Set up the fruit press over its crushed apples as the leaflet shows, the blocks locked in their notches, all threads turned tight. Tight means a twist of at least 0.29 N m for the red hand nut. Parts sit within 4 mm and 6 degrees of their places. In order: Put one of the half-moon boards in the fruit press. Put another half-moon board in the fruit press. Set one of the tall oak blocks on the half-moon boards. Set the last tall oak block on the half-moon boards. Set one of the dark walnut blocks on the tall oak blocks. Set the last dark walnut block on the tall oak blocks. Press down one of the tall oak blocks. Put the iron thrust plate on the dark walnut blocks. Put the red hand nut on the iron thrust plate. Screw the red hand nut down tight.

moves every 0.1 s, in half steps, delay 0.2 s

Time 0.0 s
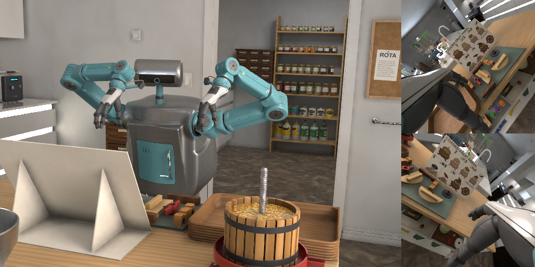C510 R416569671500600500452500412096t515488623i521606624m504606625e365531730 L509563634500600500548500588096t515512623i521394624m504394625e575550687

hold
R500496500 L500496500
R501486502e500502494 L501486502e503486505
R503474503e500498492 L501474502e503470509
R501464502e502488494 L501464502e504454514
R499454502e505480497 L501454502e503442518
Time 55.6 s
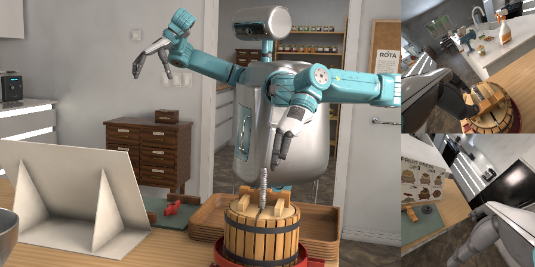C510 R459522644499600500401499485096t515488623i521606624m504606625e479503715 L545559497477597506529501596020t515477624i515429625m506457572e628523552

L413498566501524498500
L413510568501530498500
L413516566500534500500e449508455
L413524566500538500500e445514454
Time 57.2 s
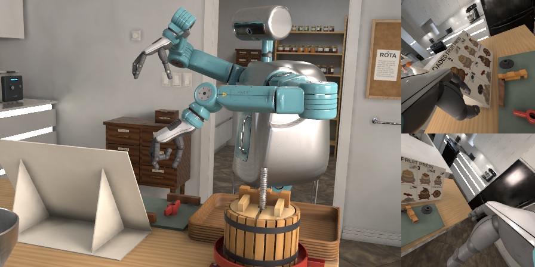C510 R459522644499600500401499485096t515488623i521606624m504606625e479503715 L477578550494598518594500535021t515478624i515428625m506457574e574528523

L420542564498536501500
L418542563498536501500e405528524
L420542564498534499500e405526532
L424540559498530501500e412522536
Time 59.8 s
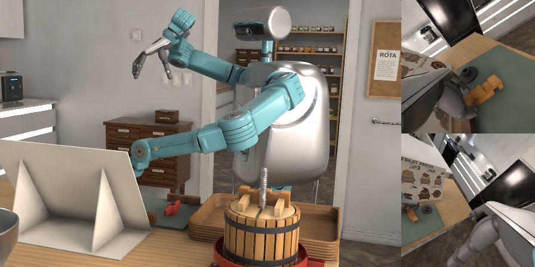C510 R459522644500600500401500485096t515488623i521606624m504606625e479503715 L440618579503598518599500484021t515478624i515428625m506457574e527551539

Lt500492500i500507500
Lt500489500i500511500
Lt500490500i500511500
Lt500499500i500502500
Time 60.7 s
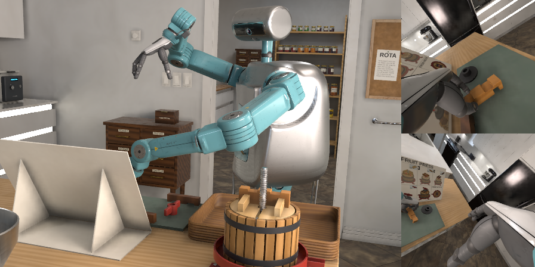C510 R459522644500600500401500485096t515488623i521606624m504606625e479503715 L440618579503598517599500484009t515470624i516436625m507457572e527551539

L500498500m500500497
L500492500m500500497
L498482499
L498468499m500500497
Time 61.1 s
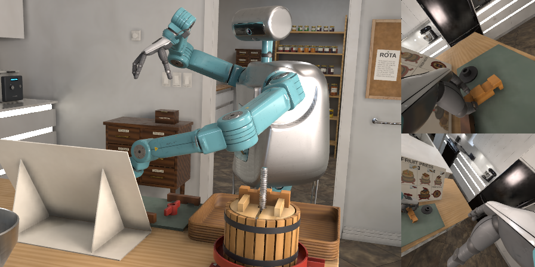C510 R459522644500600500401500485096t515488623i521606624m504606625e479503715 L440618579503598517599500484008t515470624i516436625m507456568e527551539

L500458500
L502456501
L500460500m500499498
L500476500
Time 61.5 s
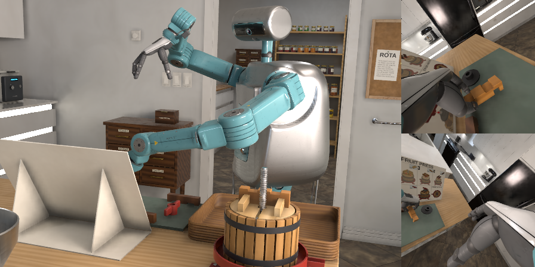C510 R459522644500600500401500485096t515488623i521606624m504606625e479503715 L440612579503598517599500485008t515470624i516436625m507456565e527548538

hold
L500498500
hold
hold
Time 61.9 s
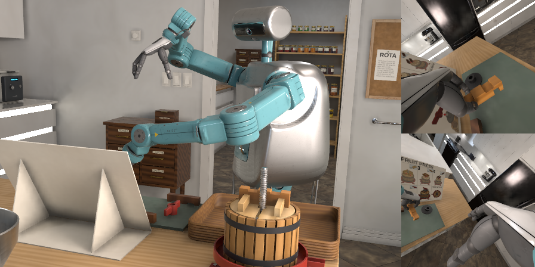C510 R459522644500600500401500485096t515488623i521606624m504606625e479503715 L440607579503598517599500485009t515470624i516436625m507455563e528546537

L502486499
L506470495
L513454485500496500500e518472482
L526448475500492500500
L545446455500484500500
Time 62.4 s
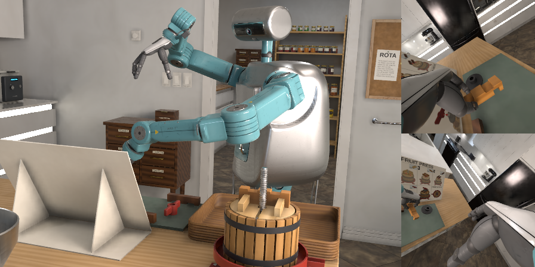C510 R459522644500600500401500485096t515488623i521606624m504606625e479503715 L440604578503598517599500485009t515470624i516436625m507455563e528545536

L562448441502476499500
L571450431502470499500
L574450428502466499500
L572450428500464500500
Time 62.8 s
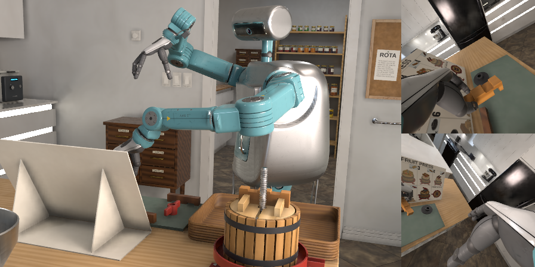C510 R459522644500600500401500485096t515488623i521606624m504606625e479503715 L449593570501598518600500496009t515470624i516436625m507455563e539539529

L574450428501462498500
L574450428502462499500
L574450428502464499500
L574450428502464499500
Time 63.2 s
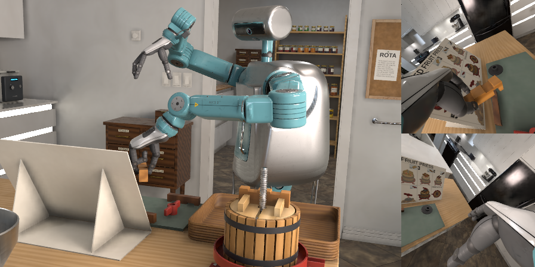C510 R459522644500600500401500485096t515488623i521606624m504606625e479503715 L464583555496598518598500522009t515470624i516436625m507455563e558532523

L574450428501464498500
L572448428500464500500
L573450430502464501500e579488513
L573450430502462501500
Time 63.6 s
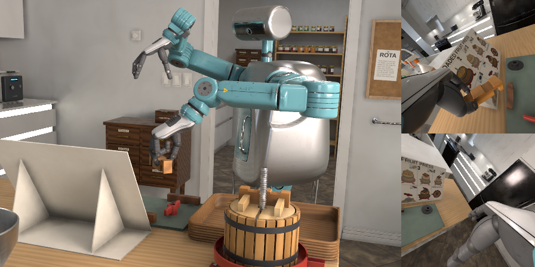C510 R459522644500600500401500485096t515488623i521606624m504606625e479503715 L480572540491598518588500547009t515470624i516436625m507455563e577526523

L574450428501462498500
L574452428501464498500
L574454428502464501500
L574460426502462501500
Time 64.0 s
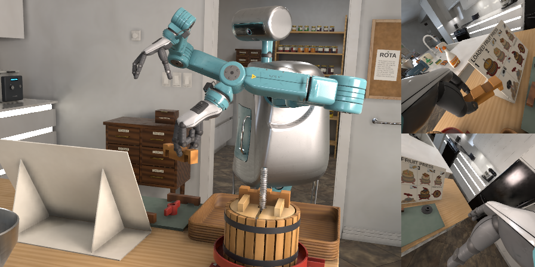C510 R459522644500600500401500485096t515488623i521606624m504606625e479503715 L493563527486598516575500566009t515470624i516436625m507455563e593524527

L577464423500462500500
L579472424500464500500e545500524
L581480424500464500500e541500525
L582488422500468500500e537502524
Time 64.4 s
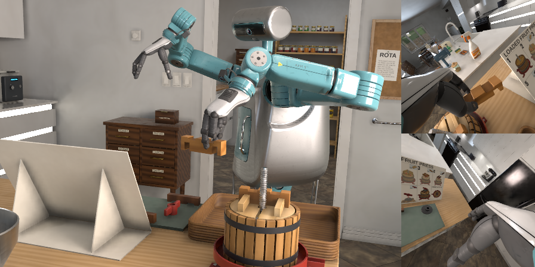C510 R459522644500600500401500485096t515488623i521606624m504606625e479503715 L511553510481597512552499586009t515470624i516436625m507455563e604522532

L582492422500474500500
L580496422500484500500
L579506426
L560534445
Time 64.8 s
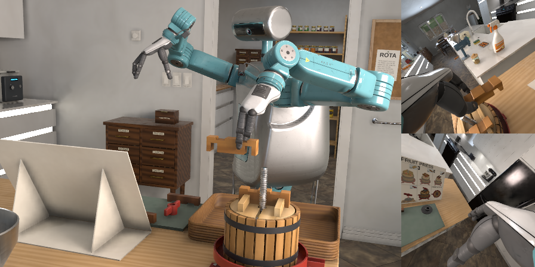C510 R459522644500600500401500485096t515488623i521606624m504606625e479503715 L528550493479597508531499595009t515470624i516436625m507455563e613522537

L538564470
L517576491
L506572502e514520510
L501560504
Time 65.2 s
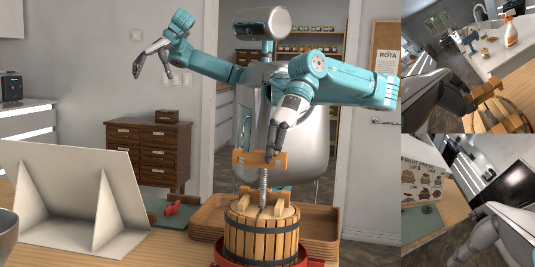C510 R459522644500600500401500485096t515488623i521606624m504606625e479503715 L541556482479597508528498596009t515470624i516436625m507455563e618524541

L501550504500498500500
L501538502
L499526502
L499512502
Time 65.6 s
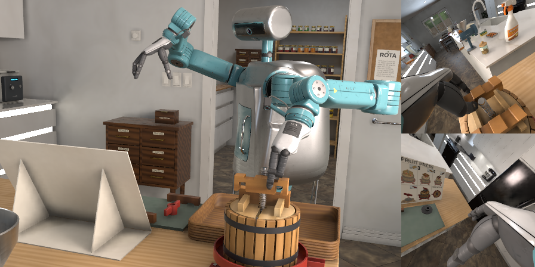C510 R459522644500600500401499485096t515488623i521606624m504606625e479503715 L542570482479597508528499596009t515470624i516436625m507455563e620527543

hold
hold
Lt502487496i501512496
hold
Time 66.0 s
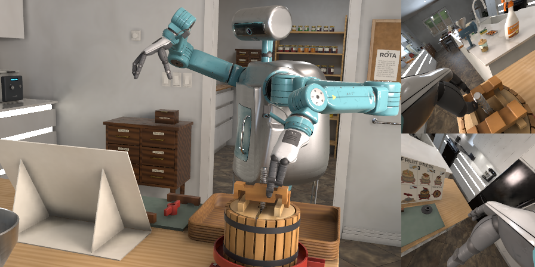C510 R459522644500600500401500485096t515488623i521606624m504606625e479503715 L542573483479597507527499596009t515470624i516436625m507455563e620527543

hold
hold
L501502498
L501504498499502502500
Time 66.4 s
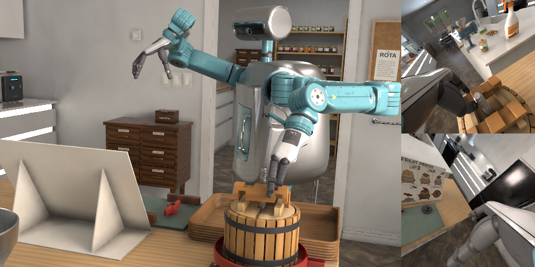C510 R459522644500600500401500485096t515488623i521606624m504606625e479503715 L542573483479597508527499596009t516469624i515436625m507455563e620527543

L501506498501502502500
L501506498502502501500
L500508500
L500510500
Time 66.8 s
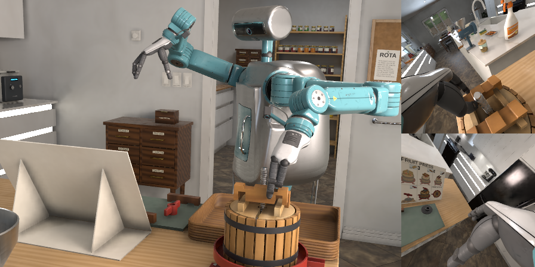C510 R459522644500600500401500485096t515488623i521606624m504606625e479503715 L542574482478597508528499596009t516469624i515436625m507455563e621527543

L500510500
L500510500
L500510500
L500512500
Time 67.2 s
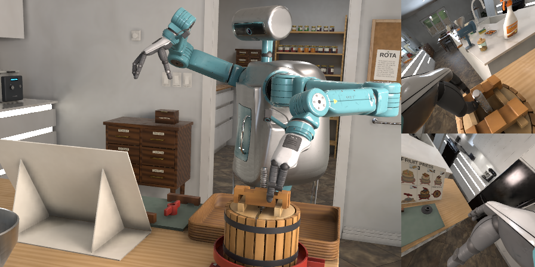C510 R459522644500600500401500485096t515488623i521606624m504606625e479503715 L542576482478597509529498596009t516469624i515436625m507455563e620527543

L500512500
L500512500
L500510500
L500510500
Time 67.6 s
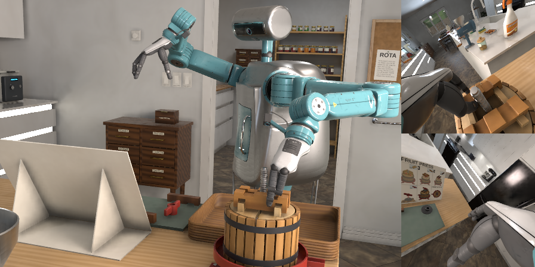C510 R459522644500600500401500485096t515488623i521606624m504606625e479503715 L542578482478597509529498596009t516469624i515436625m507455563e620528543

L500508500
hold
hold
hold
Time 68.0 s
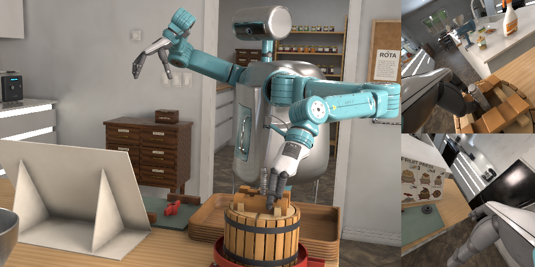C510 R459522644499600500401499485096t515488623i521606624m504606625e479503715 L542580482478597508529498596009t516470624i515436625m507455563e620528543

L499504502500502500500
L499504502500506500500
hold
Lt500491498i502510498
Lt500497499i501503499
Lt500501500i500499500
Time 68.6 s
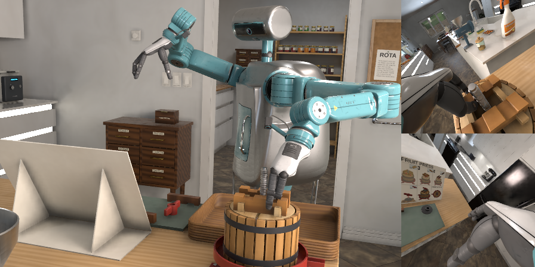C510 R459522644499600500401499485096t515488623i521606624m504606625e479503715 L542580482478597509531499595009t516469624i515436625m507455563e620528543

L499504502t500501500i500499500
Lt500502500i500499500
Lt500502500i500498500
Lt500503500i500497500
hold
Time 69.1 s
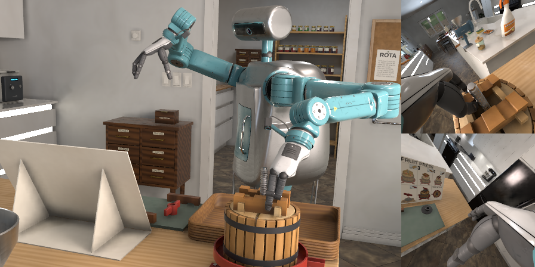C510 R459522644500600500401500485096t515488623i521606624m504606625e479503715 L542580482478597509531498595012t516471624i515433625m507455563e620528543

Lt500503500i500499500m500501504
Lm500500506
L500498500t500502500i500499500m500500506
L500484500m500500506
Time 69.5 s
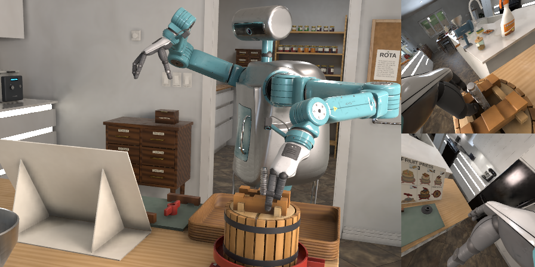C510 R459522644500600500401500485096t515488623i521606624m504606625e479503715 L542580483478597509531498595016t516474624i515431625m507456564e620528543

L500468500m500500502e503500503
L502450501m500500502
L500434500m499500502
L498414501
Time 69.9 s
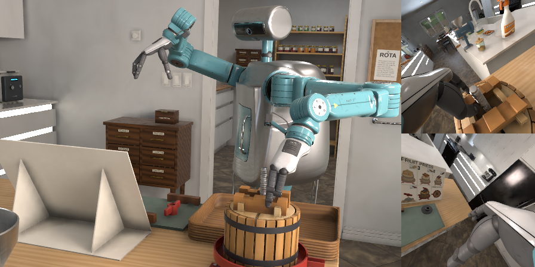C510 R459522644500600500401499485096t515488623i521606624m504606625e479503715 L542577483478597509531498595018t516476624i515430625m507456571e621528543

L491406508m500500502
L469428534e485488487
L442460562m500500501
L425486576
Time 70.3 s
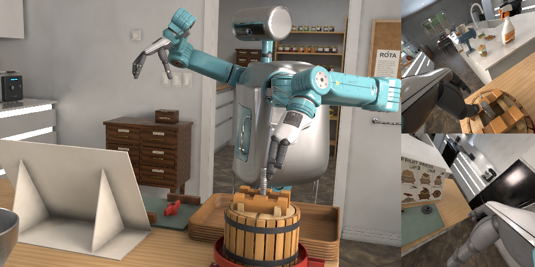C510 R459522644499600500401499485096t515488623i521606624m504606625e479503715 L541560483478597509531499595018t516476624i515429625m506456573e620524543

L421502581499502498500
L421514581
L423524581501502498500
L424532579501502498500e438502463
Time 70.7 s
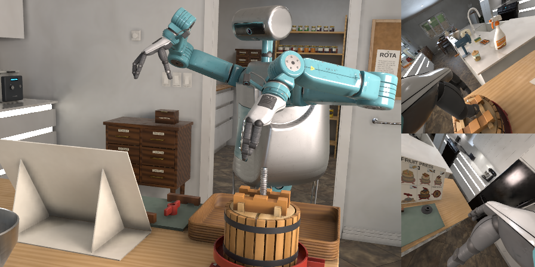C510 R459522644499600500401499485096t515488623i521606624m504606625e479503715 L527556498479597508532499595018t516476624i515429625m506457574e615522538

L424536578e432512461
L427544576498502499500
L429548575
L430552573501502498500
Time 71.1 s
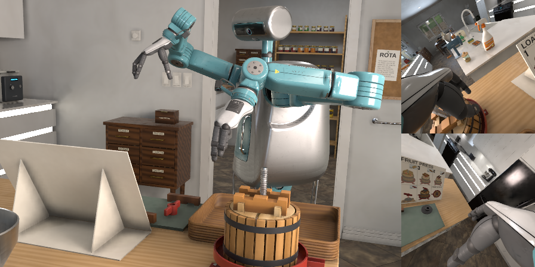C510 R459522644499600500401500485096t515488623i521606624m504606625e479503715 L511562514480598508533499595018t516476624i515429625m506457574e602522531

L430554573501502498500
L430554573499502498500
L430554573
L430552573498502499500
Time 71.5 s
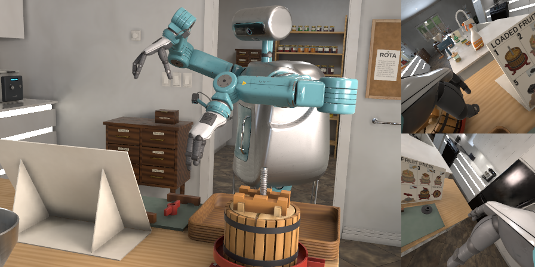C510 R459522644499600500401499485096t515488623i521606624m504606625e479503715 L497572529482598508534499594018t516476624i515429625m506457574e583525524

L432554574
L432554574498502499500
L431552571501502498500
L434552568501502498500e402536535
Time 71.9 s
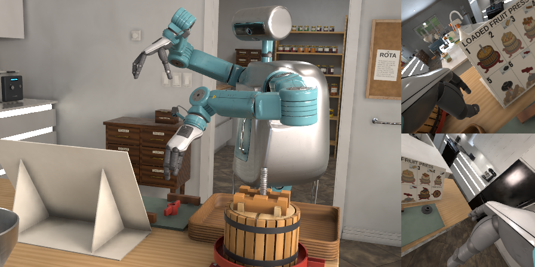C510 R459522644499600500401499485096t515488623i521606624m504606625e479503715 L482584545483598507535500594018t516476624i515429625m506457574e559533523

L442552562e416530537
L454552549498502501500
L466556536
L479554523
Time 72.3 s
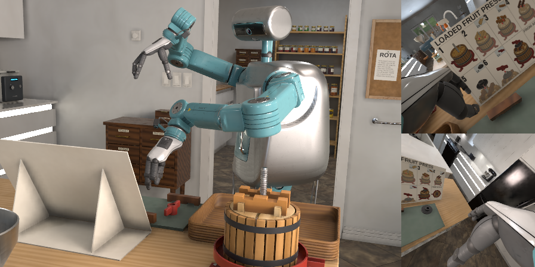C510 R459522644499600500401499485096t515488623i521606624m504606625e479503715 L468595559484598507536499593018t516476624i515429625m506457574e539540530

L490550514
L496538505
L499528502
hold
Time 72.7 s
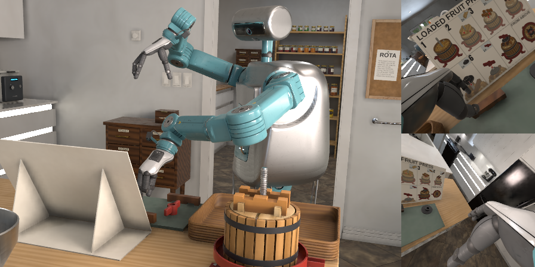C510 R459522644499600500401499485096t515488623i521606624m504606625e479503715 L463606564484599506536500593018t516476624i515429625m506457574e532547535

L500506500
hold
hold
hold
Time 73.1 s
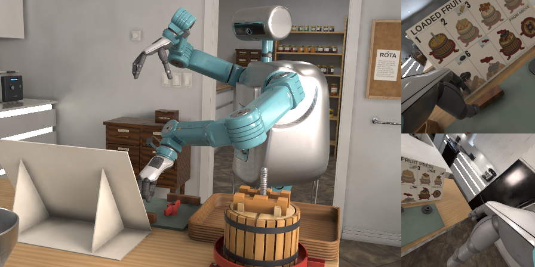C510 R459522644500600500401499485096t515488623i521606624m504606625e479503715 L463609565484598506536500593018t516476624i515429625m506457574e532548535

L500512500
L498524499501500498500
L498530499
L500530500
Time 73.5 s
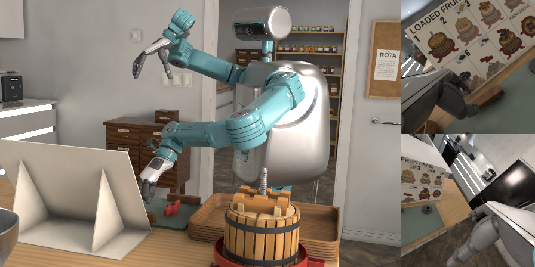C510 R459522644500600500401499485096t515488623i521606624m504606625e479503715 L463610564484598506536500593018t516476624i515429625m506457574e532549536

L502526501
L500518500e498502501
L500510500e498498501
Le498498499
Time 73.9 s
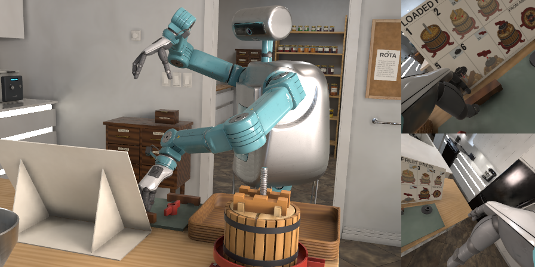C510 R459522644500600500401500485096t515488623i521606624m504606625e479503715 L463617564485599506536500593018t516476624i515429625m506457574e531551537

L500500500
Lt500499500i500502500
Lt500493500i500507500
Lt499490500i500511500
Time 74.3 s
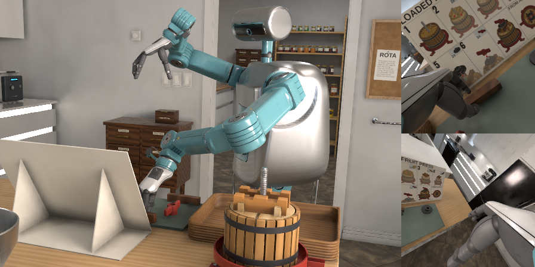C510 R459522644500600500401500485096t515488623i521606624m504606625e479503715 L463618564485599506536500593018t516476624i515429625m506457574e531551537

Lt499490500i500511500
Lt500499500i500502500
Lt501495499i501505498m500500498
Lt501490497i502510496m500500497
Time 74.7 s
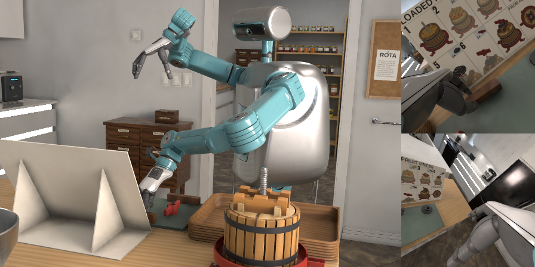C510 R459522644499600500401499485096t515488623i521606624m504606625e479503715 L463618564484599506536500593007t515469625i515437626m506456574e531551537

Lt501489496i502511496
Lt501487496i502512496m500500497
Lm500500497
L500498500m500500497
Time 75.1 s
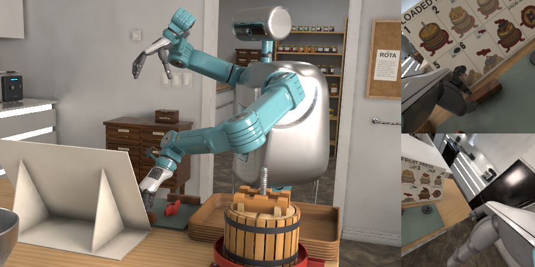C510 R459522644500600500401500485096t515488623i521606624m504606625e479503715 L463618564484599506536500593006t515469624i516439625m506456571e531551537

L500492500m500500497
L500482500
L500470500m500500497
L500460500
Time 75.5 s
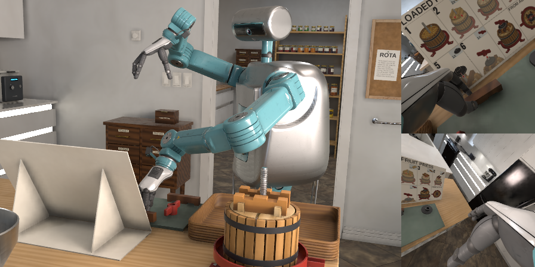C510 R459522644500600500401500485096t515488623i521606624m504606625e479503715 L463617564484599506536500593006t515468624i516439625m506456568e531551537

L500456500m500500497
L500460500
L500476500
Lm500499499
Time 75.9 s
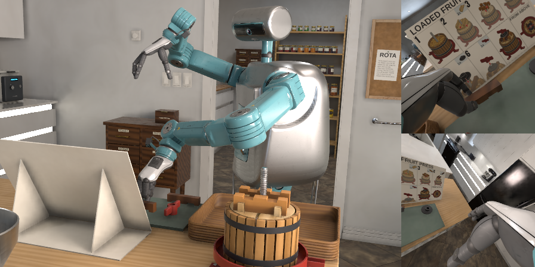C510 R459522644500600500401500485096t515488623i521606624m504606625e479503715 L463608564484599506536500593006t515468624i516439625m506456564e531548535

hold
hold
L501484498
L503468497
L510452488500504500500
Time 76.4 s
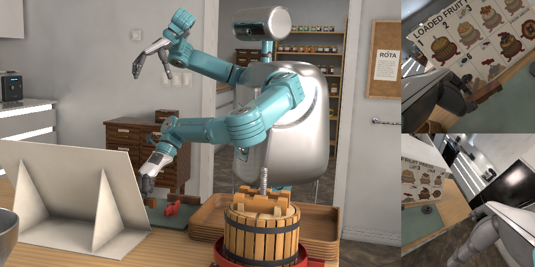C510 R459522644500600500401500485096t515488623i521606624m504606625e479503715 L463607564485599506536500593007t515468624i516439625m506455563e531547535

L519444479500510500500
L530440463502522501500e564458461
L539442453502530501500e589450454
L545442447502536501500
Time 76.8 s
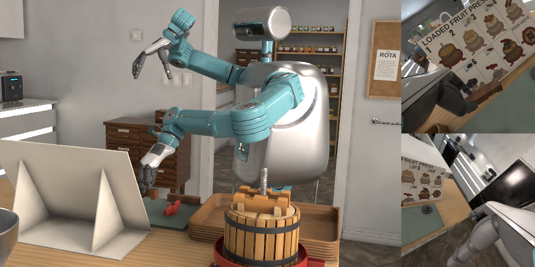C510 R459522644500600500401500485096t515488623i521606624m504606625e479503715 L465598562484599507539500592007t515468624i516439625m506455563e535543532

L545444447500538500500
L545444447500538500500
L543442446502538501500t502487497i501511497
L544442444502538501500
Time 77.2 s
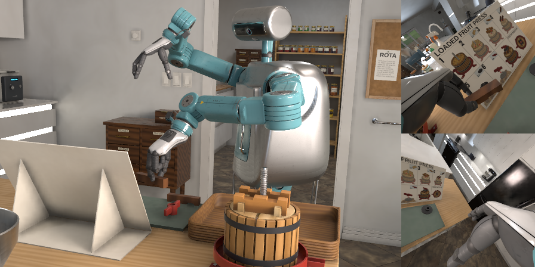C510 R459522644500600500401500485096t515488623i521606624m504606625e479503715 L473586552486598511561500580006t515468624i516439625m506455563e555533524

L546442445502538501500
L545444447500538500500
L543442446500538500500
L544444444501540498500
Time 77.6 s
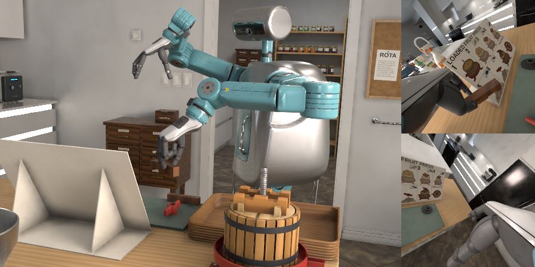C510 R459522644500600500401500485096t515488623i521606624m504606625e479503715 L483574541490598515580499560006t516467624i515438625m506455563e577527523

L544444444502540501500
L546448443502540501500e533502510
L549454442501538498500
L551460440501538498500
